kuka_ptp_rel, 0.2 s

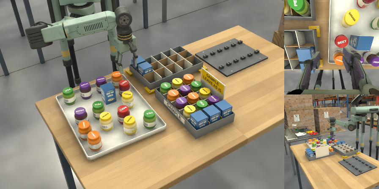R joints 34 104 -71 124 -67 97 70, 542 191 137, 0 0 -100, 39 -92 0, 66. Torso joints 604. Base. Camera 1828 131 1009, -77 7 -63, 13 99 -4

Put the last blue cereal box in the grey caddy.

PTP_REL {A1 6.02, A2 -2.14, A3 -0.06, A4 -1.14, A5 -1.73, A6 1.23, A7 -6.67}
GRIP(65.7)
